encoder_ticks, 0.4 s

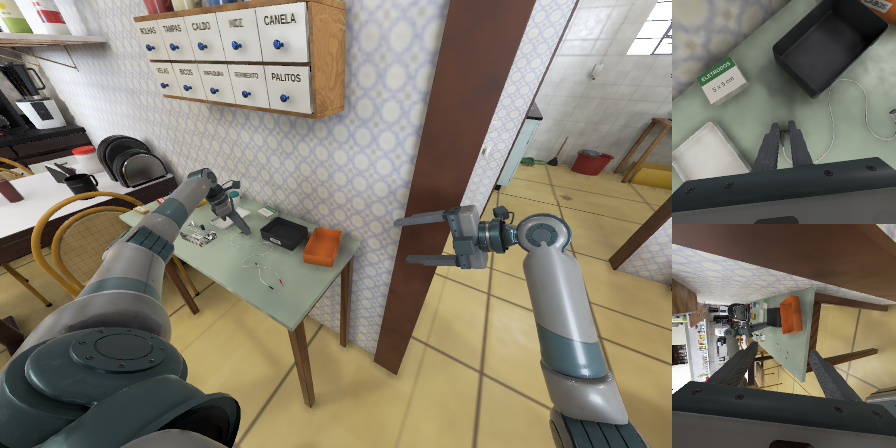R joints 48 4 -28 102 73 -86 68, 601 131 1021, 3 87 -49, -9 -48 -87, 95. L joints 40 64 -16 50 -104 86 -62, 579 759 815, 29 -19 -94, -56 -83 0, 18. Torso joints 660. Camera 130 49 1401, 69 42 -59, 52 -85 0
2597,2099,1728,3206,2873,1067,2824,95,2500,2774,1864,2618,862,3031,1337,18,660

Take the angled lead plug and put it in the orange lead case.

2614,2086,1682,3203,2833,1085,2734,86,2530,2805,1878,2679,877,3105,1433,0,659
